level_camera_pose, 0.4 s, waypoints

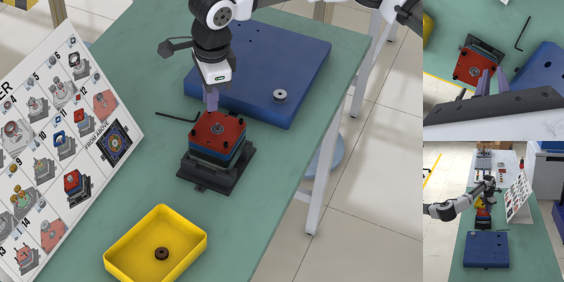R 3 891 935, -1 100 -1, -28 1 96, 17. Camera 1024, 0 73 68, 100 -1 0
R501723484499600499472501596017

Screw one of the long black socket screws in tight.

R501726484499600499472501596000
